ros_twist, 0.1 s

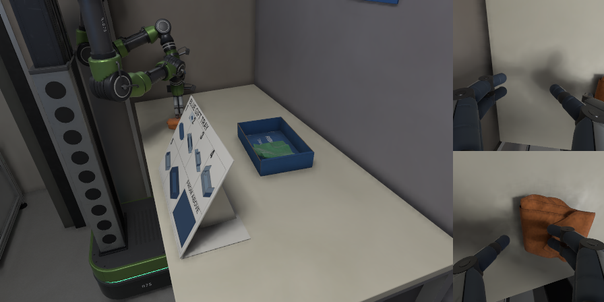R 314 56 49, -3 -12 -99, -18 -98 13, 57, tips 0 -38 145, 12 36 147, -12 37 146. L 369 227 162, 31 18 -93, -14 -96 -23, 66, tips 0 42 146, 12 -41 146, -12 -41 147. Base. Camera 156 -1223 625, 24 81 -53, 95 -30 -4

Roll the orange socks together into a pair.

right_twist: {linear: {x: -0.001, y: 0.000, z: -0.033}, angular: {x: 0.00, y: 0.00, z: 0.00}}
right_gripper: {position: 0.057}
right_thumb: {thumb_x: 0.000, thumb_y: 0.000, thumb_z: 0.000}
right_index: {index_x: 0.000, index_y: 0.000, index_z: 0.000}
right_middle: {middle_x: 0.000, middle_y: 0.000, middle_z: 0.000}
left_twist: {linear: {x: 0.000, y: 0.000, z: 0.000}, angular: {x: 0.00, y: 0.00, z: 0.00}}
left_gripper: {position: 0.067}
left_thumb: {thumb_x: 0.000, thumb_y: 0.000, thumb_z: 0.000}
left_index: {index_x: 0.000, index_y: 0.000, index_z: 0.000}
left_middle: {middle_x: 0.000, middle_y: 0.000, middle_z: 0.000}
cmd_vel: {linear: {x: 0.000, y: 0.000}, angular: {z: 0.00}}
